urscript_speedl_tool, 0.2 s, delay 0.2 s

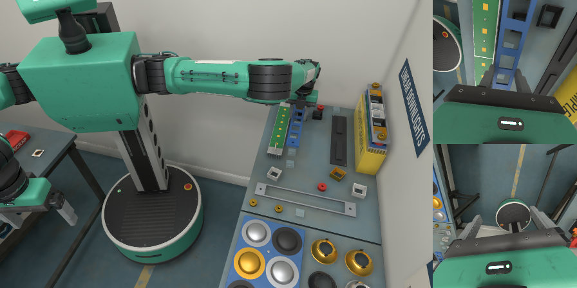R -400 519 291, 0 100 0, -100 0 -3, 110. L 286 746 852, 0 100 -1, 95 0 -31, 45. Base. Camera 1633, -4 72 69, 100 6 0

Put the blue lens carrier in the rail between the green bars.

speedl(in_tool([0.000, 0.000, 0.000, 0.00, 0.00, 0.00]), a=5) # right
rq_move(0) # right
speedl(in_tool([0.003, -0.118, -0.003, 0.00, 0.00, 0.00]), a=5) # left
rq_move(162) # left
set_base([0.000, 0.000, 0.00])
